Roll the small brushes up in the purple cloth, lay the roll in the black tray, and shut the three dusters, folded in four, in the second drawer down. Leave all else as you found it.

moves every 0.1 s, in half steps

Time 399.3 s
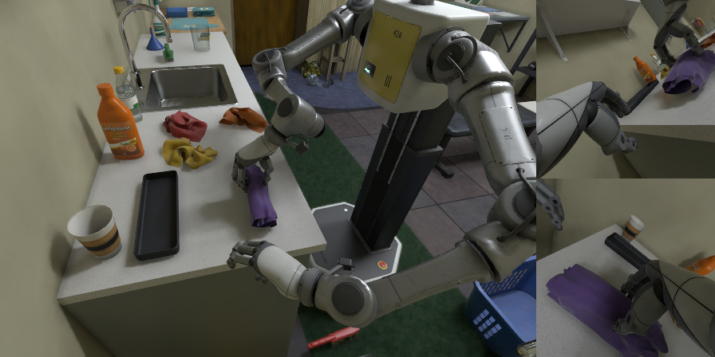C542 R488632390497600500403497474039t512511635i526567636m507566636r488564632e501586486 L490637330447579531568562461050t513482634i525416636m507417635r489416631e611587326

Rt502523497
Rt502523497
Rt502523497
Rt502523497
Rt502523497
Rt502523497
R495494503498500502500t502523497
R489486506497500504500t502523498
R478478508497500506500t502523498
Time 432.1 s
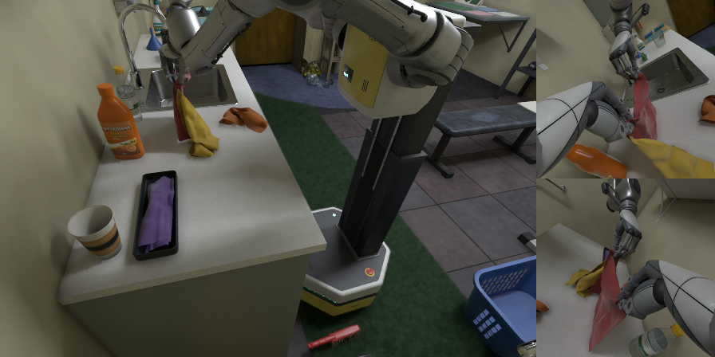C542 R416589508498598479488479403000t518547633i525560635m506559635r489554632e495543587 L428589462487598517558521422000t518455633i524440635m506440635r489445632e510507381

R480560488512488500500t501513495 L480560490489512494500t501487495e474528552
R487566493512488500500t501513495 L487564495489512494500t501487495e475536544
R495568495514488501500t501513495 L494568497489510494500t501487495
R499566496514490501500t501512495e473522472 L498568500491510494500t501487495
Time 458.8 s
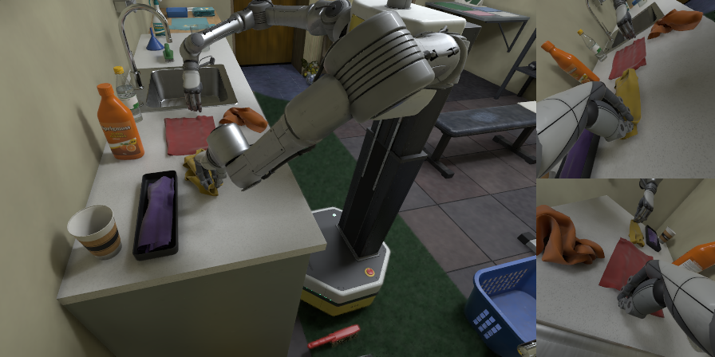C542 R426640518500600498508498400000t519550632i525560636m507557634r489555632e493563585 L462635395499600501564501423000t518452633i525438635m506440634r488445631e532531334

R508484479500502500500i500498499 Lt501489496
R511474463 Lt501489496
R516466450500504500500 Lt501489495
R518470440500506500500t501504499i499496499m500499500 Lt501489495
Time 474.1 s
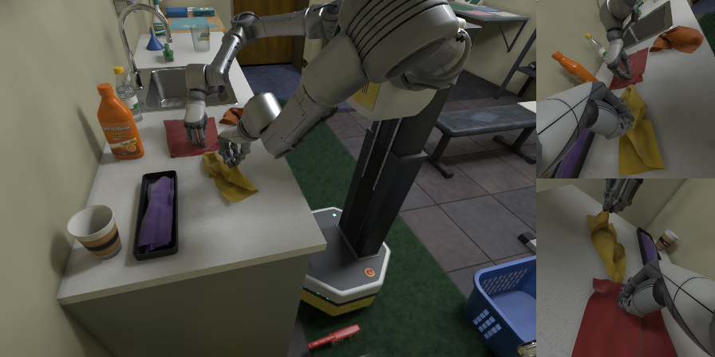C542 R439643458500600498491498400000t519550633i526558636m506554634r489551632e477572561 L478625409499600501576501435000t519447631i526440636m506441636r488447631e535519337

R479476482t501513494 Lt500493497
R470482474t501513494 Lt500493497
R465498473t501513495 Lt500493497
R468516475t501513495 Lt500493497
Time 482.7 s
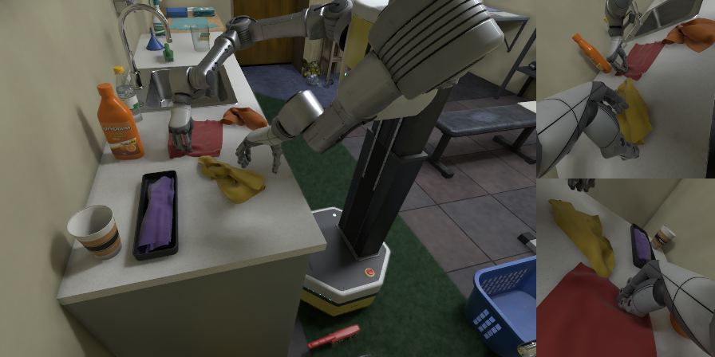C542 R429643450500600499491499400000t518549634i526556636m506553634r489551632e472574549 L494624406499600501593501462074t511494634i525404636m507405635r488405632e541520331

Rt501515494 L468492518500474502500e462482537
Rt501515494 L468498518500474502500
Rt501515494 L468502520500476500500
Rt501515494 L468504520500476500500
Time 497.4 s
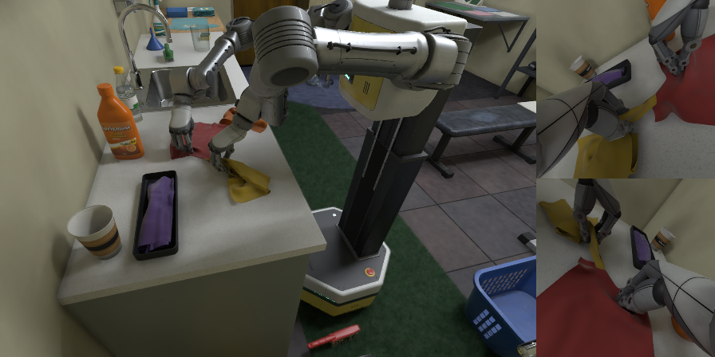C542 R430643449500600497492497400000t519552634i527558637m506551634r489551632e472575549 L464641424498600500582502557000t518452633i526437638m506442637r488448632e505537371

Rt501514494 Lt503475487
Rt501514494 Lt503475487m498514493
Rt501514494 Lt503475487
Rt501514494 L508504491t503475487
Rt501514494 L510504490t503475487
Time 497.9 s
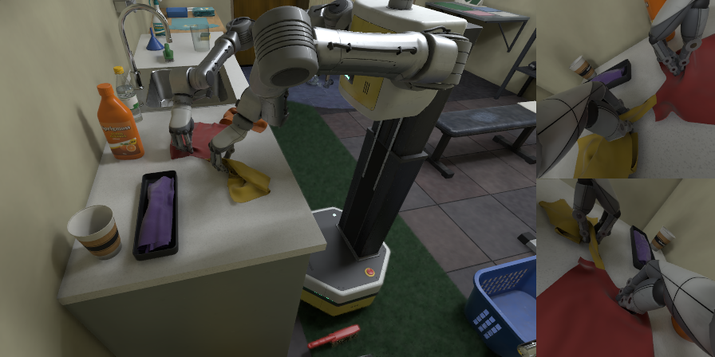C542 R430643449500600497492497400000t519552633i527558637m506551634r489551632e472575549 L464641423498600500582502557000t518452633i526437638m507442637r488448632e505537371

Rt501514494 L512504488t503475487
Rt501514494 L512504488t503475487
Rt501514494 L515504487t503475487
Rt501514494 L515504485t503475487
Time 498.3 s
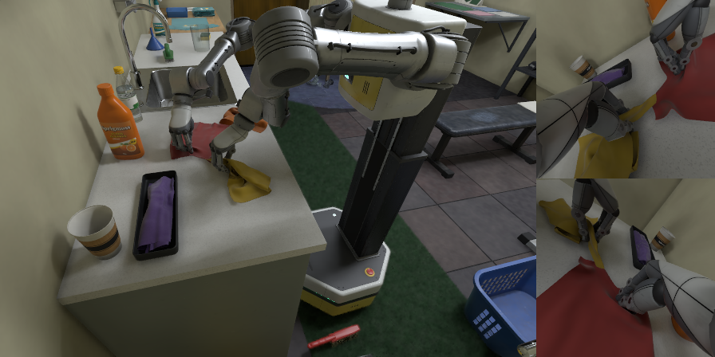C542 R430643449501600497492497400000t519552633i527558637m506551634r489551632e472575549 L465641423498600500583502556000t518452633i526436638m507442637r488448632e505537370

Rt501514494 L518504483t503475487i494528489
Rt501514494 L518504483498498498500t503475487
Rt501513494 L518504483t503475488
Rt501513494 L518504483t503475488
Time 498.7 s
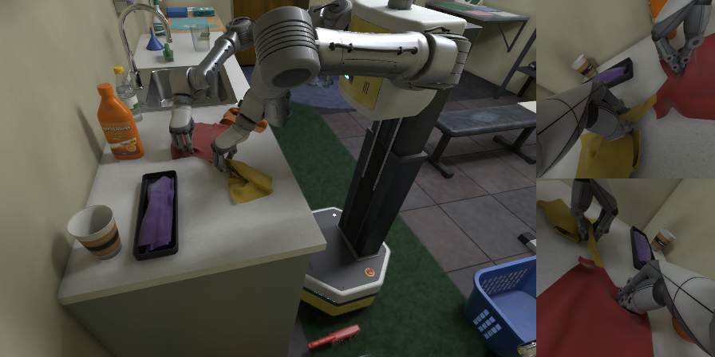C542 R430643449501600496492496400000t519554633i528560637m506551634r489551632e472575549 L466641422498600500582502557000t518452633i528437638m507441637r488448632e505537369

Rt501513494 L518504481t503475487
Rt501512495 L520504481t503475487e508504477
Rt501511495 L500504498500500500500t503475487e500496500
Rt500510496 L496506499t503475487
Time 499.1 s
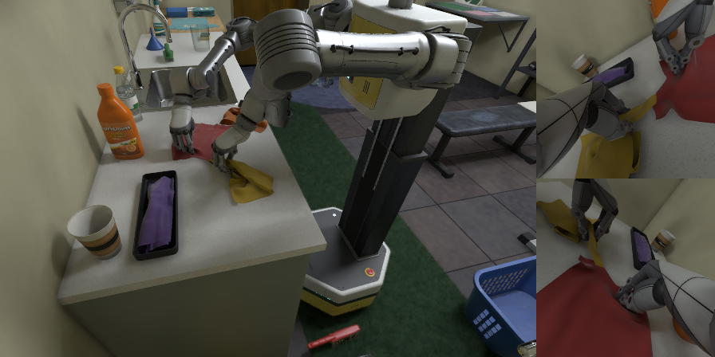C542 R431643448501600496492496400000t520557632i530563638m506551634r489551632e472575549 L466641422498600500582502557000t518452633i528438638m508441637r488448632e506538368

Rt500509496 Lt503475487
Rt500509496 Lt503474487
Rt500509496 L503504493498500498500t503474487
Rt500509496 Lt503474487
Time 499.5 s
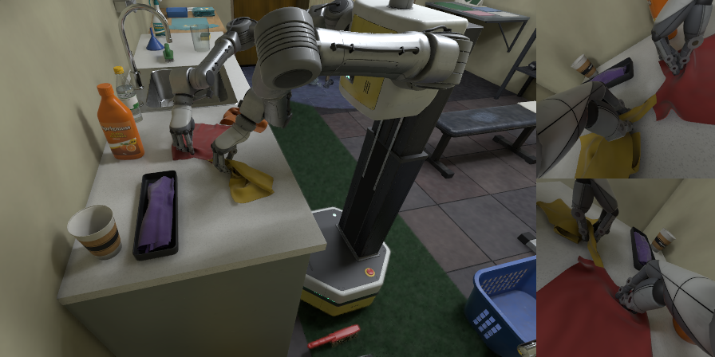C542 R431643448501600496492496400000t520557632i530563638m506551634r489551632e472575549 L466641422498600500582502557000t518452633i528438638m508441637r488448632e505537369

Rt500509496 Lt503474487
Rt500509496 L508506491t503474487
Rt500509496 L511504488t503474487
Rt500509496 L513504486498498498500t503474487
Rt500509496 L515504485t503474487
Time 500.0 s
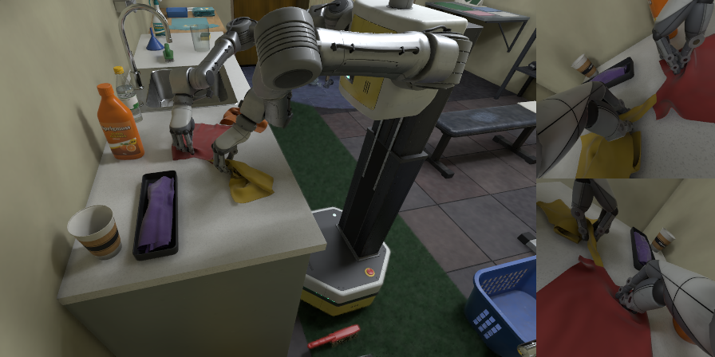C542 R430643448501600496492496400000t520557632i530563638m506551634r489551632e472575549 L467641422498600499582502557000t518452633i528437638m508441637r488448632e506537369

Rt500509496 L517504485t503474487
Rt500509496 L520504483498500498500t503474487
Rt500508496 L522504482t503474487
R491536515t500508496 L524504480t503474487
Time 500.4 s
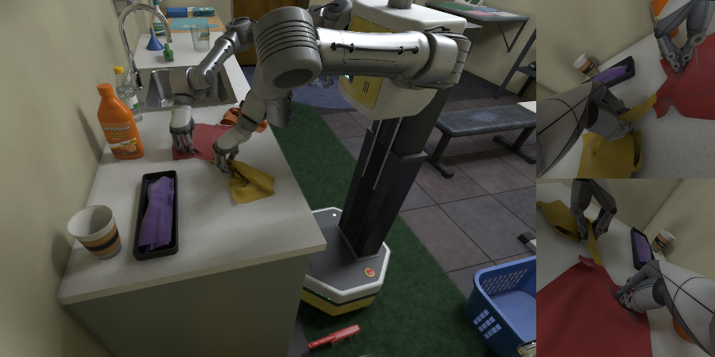C542 R431643449502600495493496400000t520558631i531565638m506551634r489551632e472575549 L468640421499600499582502557000t518452633i528437638m508441637r488448632e506537368

R491536517t500507497 L525504478t503475487
Rt499505498 L522504480t503475487e510504478
Rt499504498 L520504481t503475487e510506480
Rt499503498 L517506485t503475487e507500485
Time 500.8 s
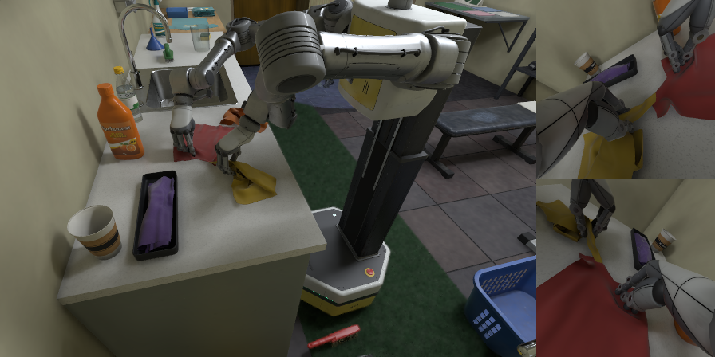C542 R431643448502600495493495400000t521562629i534572639m506551634r489551632e472575549 L470640419498600499582502557000t518452633i528437638m508441637r488448632e507538365

Rt499503498 Lt503475487e506496491
Rt499502499 Lt503475487
Rt499502499 Lt503475487
Rt499502499 L512504488498500498500t503475487
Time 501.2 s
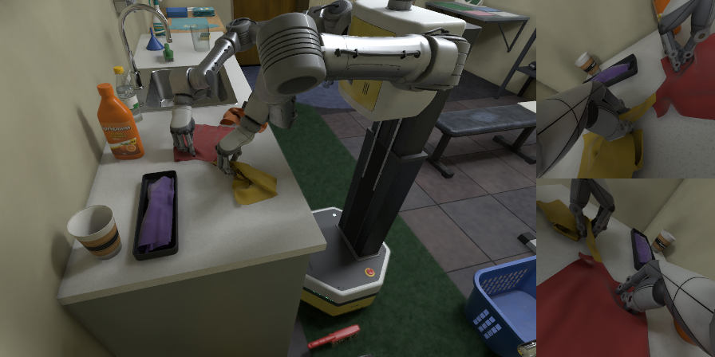C542 R431643448502600495493495400000t521563629i534572639m506550634r489551632e472576549 L470640419499600499582502557000t518452633i528437638m508441637r488448632e507538365

Rt499502499 Lt503475487
Rt499502499 Lt503475487
Rt499502499 Lt503475487
Rt499502499 Lt503475487
Rt499502499 Lt503475487
Rt499502499 Lt503475487
Rt499502499 Lt503475487
Rt499502499 Lt503475487
Rt499502499 Lt503475487
Rt499502499 Lt503475487
Rt499502499 L510506490t503475487
Rt499502499 L500506498t503475487
Rt499502499 L489506506498502498500t503475487
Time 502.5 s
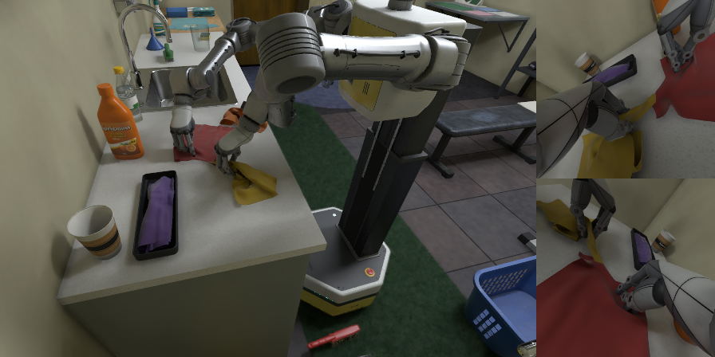C542 R431643448502600495493495400000t521563629i534571639m506550634r489551632e472576549 L469641420499600499582502557000t518452633i528438638m508441637r488448632e507538366

R487538516t499502499 L482506511500504498500t503474487
R489538516t499502499 L475506513500504500500t503474487
R491538517t499502499 L473508515500504500500t503474487
Rt499503499 L472508517t503474487
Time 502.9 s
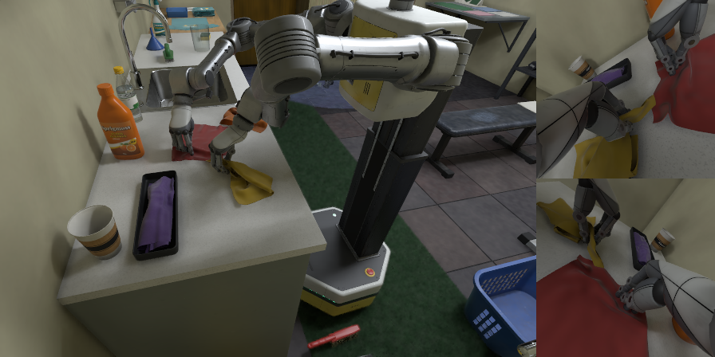C542 R430643448501600496492496400000t521561630i530565638m506550633r489551632e472576549 L464641423500600499584501555000t518453633i528439638m508441638r488448632e505539369

Rt499504499 L484504511500502500500t503474487
R497540516t499505498 L493502505t503474487
Rt499505497 Lt503474487
Rt499505497 Lt503474487
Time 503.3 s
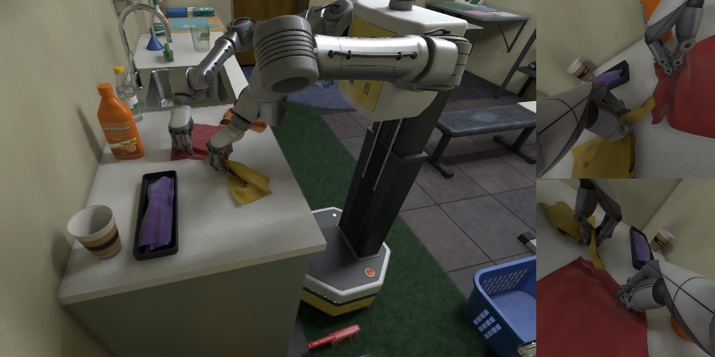C542 R430643449500600496492496400000t520560630i530565638m506549633r489551632e472575549 L463641424499600499584501554000t518453633i528440637m508441638r488448632e505540370

Rt499505497 Lt503473487
R499536514t499504498m500501500r500501500 L498504502t503475488i493523490m498514493
R499524514510502502500t498493502i495490497m500508502r500508501 L495504505t500488495i496508497m499504496r500492501
R500508512512502502500t496482503i496501498m500515502r500519501 L491502506t498510500i498494498m499488499r500478502
R500494508t495470504i497511498m501528505r500522500 L490500508t496522501i499487499m500484498r500479500
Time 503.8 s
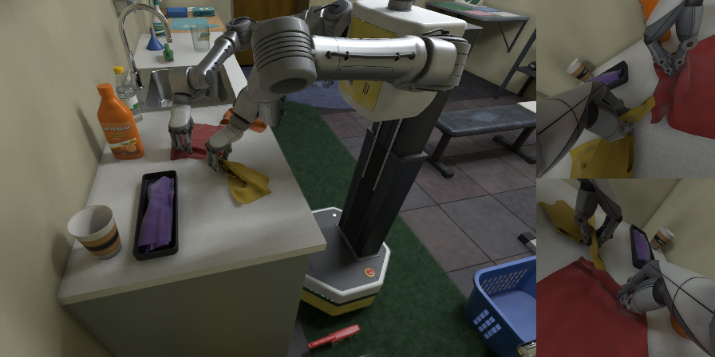C542 R429643450501600499491499400000t519555631i527563638m506555634r488559632e472574549 L461642424500600499584501554000t518454632i526438637m507438636r488439633e505540371

R501484504507502503500i499514499m500520502 L495498507502500502500t496524502i498487498r500487499
R506482499t497482501i499512498m500512500r500508499 L501498504i499487499m500491499r500493498
R508492500t499492500i499504499 Lt499505500i499495499
R504500499502500500500i499500499m500501499 Lm500498500
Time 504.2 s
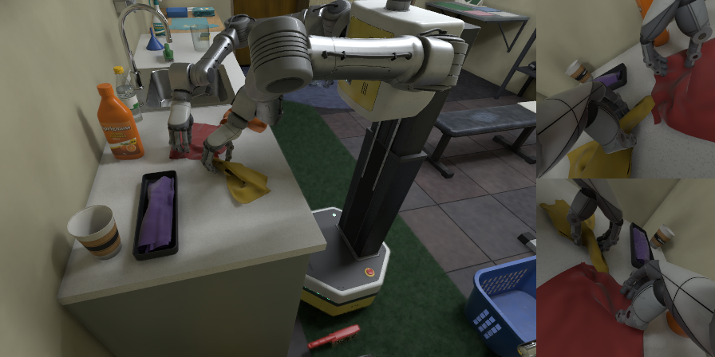C542 R429640450499600502490501400033t515527634i525577635m506576636r488576631e472572550 L460641426499600499584502554037t514476634i524423635m507423635r488424631e504540371

Lt500499500
hold
hold
hold
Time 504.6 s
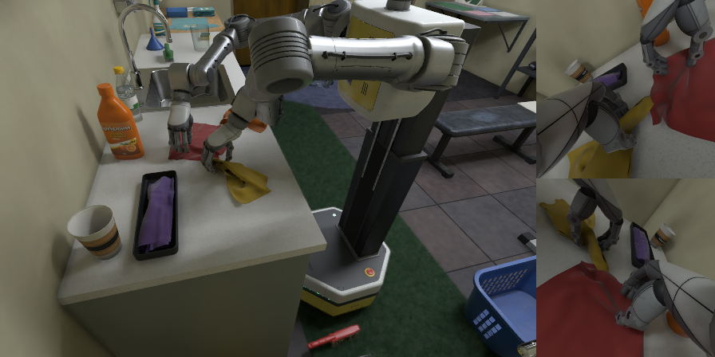C542 R429640450499600502490502400034t515526634i525576635m506576635r488576631e472572550 L460641426499600499584502554036t514476634i524423635m507423635r488423631e504540371

hold
hold
hold
L504502499
Le499490504
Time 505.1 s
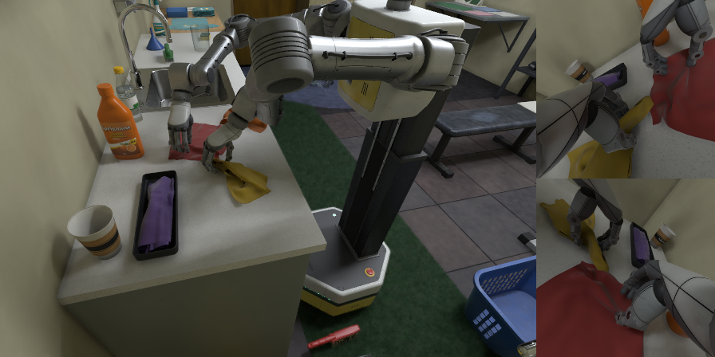C542 R429640450499600502490502400034t515526634i525576635m506576635r488576631e472572550 L460641426499600499584502554036t514476634i524423635m507423635r488423631e504540371

hold
hold
hold
hold
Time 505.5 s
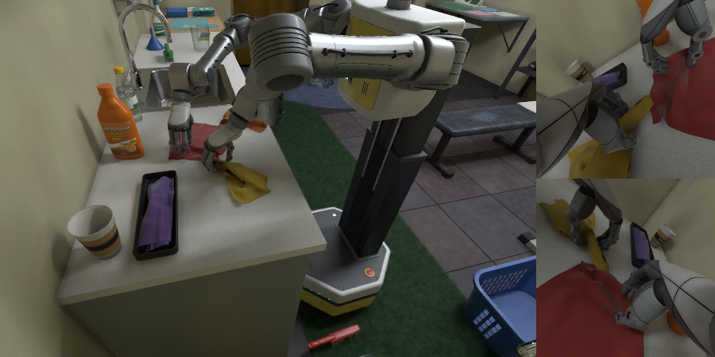C542 R429640450499600502490502400034t515526634i525576635m506576635r488576631e472572549 L461641426499600499584502554036t514476634i524423635m507423635r488423631e504539372

R502486509 L502488498500504500500
R501470518498500500500 L502474498500508500500
R496452530496498499500 L502458498500510500500
R497444536496498499500 L502448500500512500500
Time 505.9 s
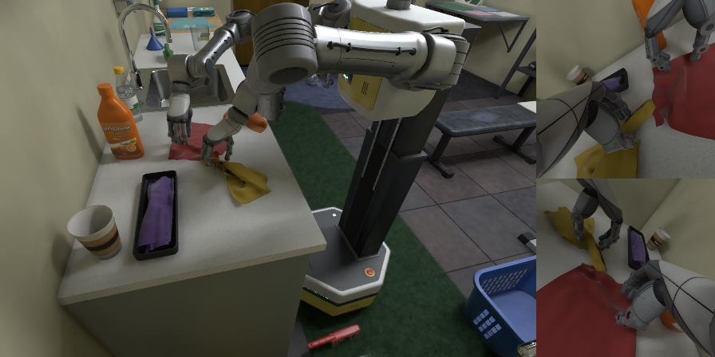C542 R428633455499600500491500400034t515526634i525576635m506576635r488576631e473569553 L460635425499600499587502550036t514476634i524423635m507423635r488423631e506535370

R494444540496500501500 L498450500500518500500
R492456539496500499500 L494460499500522500500e518460481
R491472535 L488474498500526500500e516472483
R490482533 L482482497500530502500e517480477
